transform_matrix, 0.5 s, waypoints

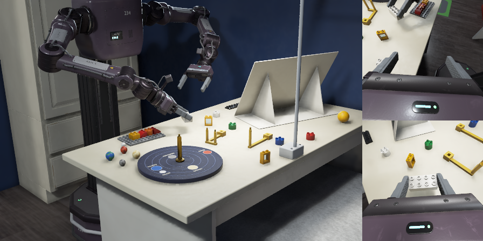R 586 -33 68, 41 70 -58, 86 -51 0, 62. L 407 167 112, 21 -79 -57, -97 -26 0, 110. Base. Camera 1842 -1195 604, -71 64 -31, 68 74 -3
right matrix: 0.297 0.861 0.412 0.586 0.499 -0.508 0.702 -0.033 0.814 -0.003 -0.581 0.068; gripper: 0.062
left matrix: 0.145 -0.966 0.212 0.407 -0.554 -0.257 -0.792 0.167 0.820 -0.003 -0.573 0.112; gripper: 0.110
base: 0.000 0.000 0.000

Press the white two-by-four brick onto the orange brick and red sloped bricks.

right matrix: 0.513 0.458 0.726 0.536 0.264 -0.889 0.375 -0.101 0.817 -0.001 -0.577 0.095; gripper: 0.053
left matrix: 0.146 -0.966 0.212 0.407 -0.556 -0.258 -0.791 0.167 0.818 -0.002 -0.575 0.112
